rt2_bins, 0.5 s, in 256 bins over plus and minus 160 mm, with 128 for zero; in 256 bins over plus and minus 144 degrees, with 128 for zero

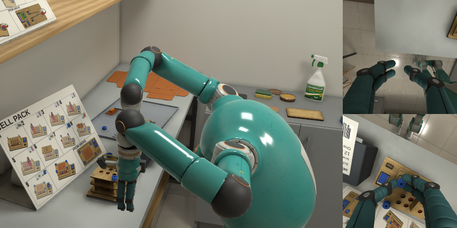R 411 33 101, 1 1 -100, -33 94 0, 9, tips 0 -13 145, 12 12 146, -12 14 146. L 361 392 171, 0 0 -100, -8 -100 0, 17, tips 0 18 145, 12 -17 146, -12 -17 147. Base. Camera 229 1321 858, 3 -91 -41, -100 -6 6

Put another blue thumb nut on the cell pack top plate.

0 126 129 128 128 128 74 255 128 128 128 128 128 128 128 128 128 128 128 128 128 128 128 219 128 128 128 128 128 128 128 128 128 128 128 128
